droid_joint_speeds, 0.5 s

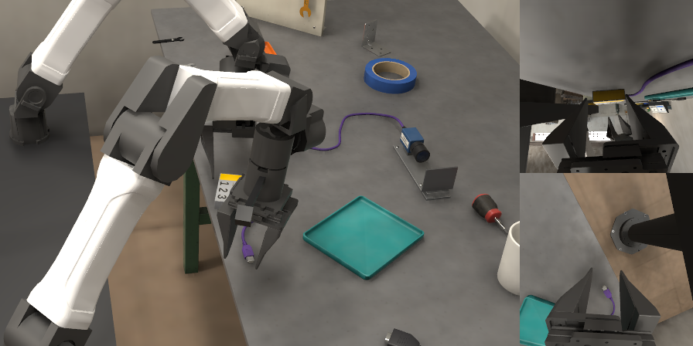R joints 36 42 73 75 89 -22, 361 -93 876, -14 -7 -99, -85 53 8, 47. L joints 2 35 103 54 39 -106, 404 182 822, -16 -77 -62, 98 -21 1, 65. Camera 128 -989 1716, 22 77 -59, 97 -23 6

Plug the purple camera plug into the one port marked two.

[0.00, 0.00, 0.00, 0.00, 0.00, 0.00, 0.37, 0.01, 0.03, -0.06, 0.09, 0.01, -0.07, 0.13]
